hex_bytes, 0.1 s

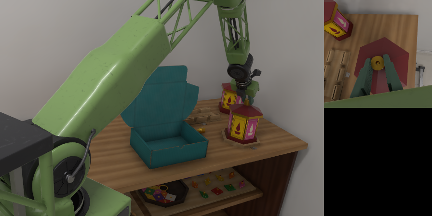R 437 496 1328, 40 80 45, 75 -1 -67, 25. Base. Camera 681, 4 39 92, 100 -9 0

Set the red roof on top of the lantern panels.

7EB800819800800800DB0800800800
